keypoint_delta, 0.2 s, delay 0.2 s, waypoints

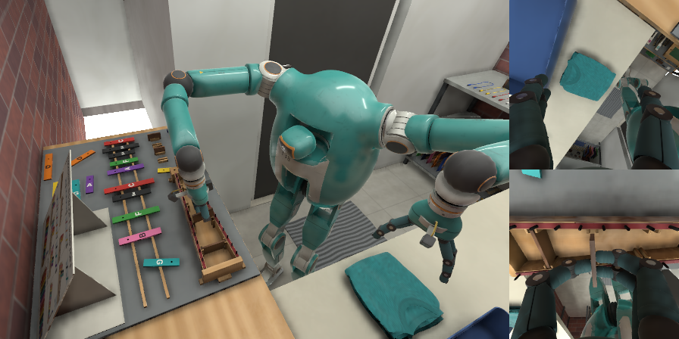R -106 734 626, 12 99 4, -42 1 91, 1, tips 0 -10 129, 12 8 130, -12 8 130. L 381 533 377, 0 100 0, -77 0 63, 126, tips 0 75 145, 12 -74 147, -12 -74 147. Base. Camera 1646, 5 65 76, 100 -8 0

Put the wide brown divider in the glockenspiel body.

R499504497496500510500500502t500510494i500491495m500492496 L500501500 B500500500
